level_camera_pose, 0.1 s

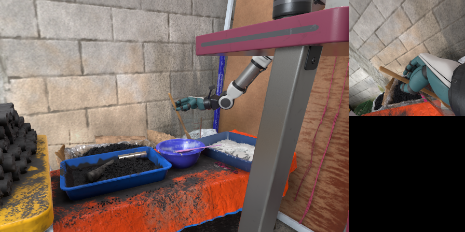R 7 192 1143, -91 31 -27, -31 -10 94, 26, tips 15 26 124, 24 67 125, 6 67 125, -10 40 66. Camera 392, -1 20 98, 100 3 0
R502548536409531473469490594026t500500500i500500500m500500500r500500500

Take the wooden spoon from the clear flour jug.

R502549536408531475470488595026
